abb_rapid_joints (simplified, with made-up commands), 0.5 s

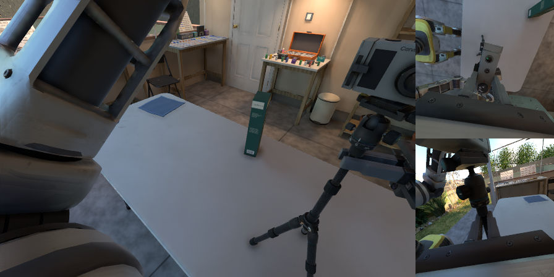R joints 37 5 -9 90 -78 95 -54, 428 2 411, -28 96 -4, 96 28 0, 12. L joints 131 0 -93 54 126 -111 -39, 427 -14 588, 0 0 -100, 99 -13 0, 34. Torso joints 477. Base. Camera 108 53 624, 62 49 -61, 62 -79 0
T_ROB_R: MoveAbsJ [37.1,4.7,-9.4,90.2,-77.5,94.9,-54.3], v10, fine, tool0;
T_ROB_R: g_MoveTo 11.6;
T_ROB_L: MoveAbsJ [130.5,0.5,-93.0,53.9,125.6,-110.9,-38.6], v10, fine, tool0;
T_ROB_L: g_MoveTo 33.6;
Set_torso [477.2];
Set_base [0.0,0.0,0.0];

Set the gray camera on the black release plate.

T_ROB_R: MoveAbsJ [37.2,4.7,-9.3,90.2,-77.5,94.9,-54.1], v10, fine, tool0;
T_ROB_R: g_MoveTo 9.4;
T_ROB_L: MoveAbsJ [130.8,3.6,-91.7,59.3,125.8,-110.3,-93.7], v50, fine, tool0;
T_ROB_L: g_MoveTo 28.2;
Set_torso [476.1];
Set_base [-0.1,0.0,0.0];
